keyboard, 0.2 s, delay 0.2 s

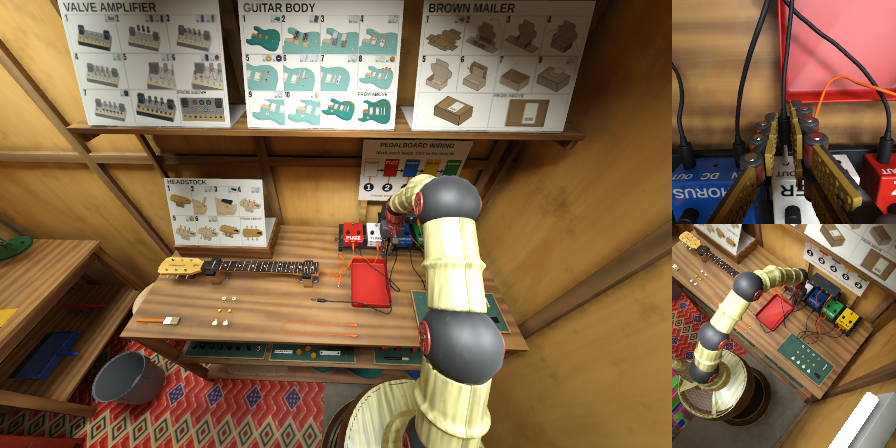R 227 826 643, 0 100 0, -100 0 2, 12. Base. Camera 900, 0 71 70, 100 0 0

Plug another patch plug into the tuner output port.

> f1 w2 x12
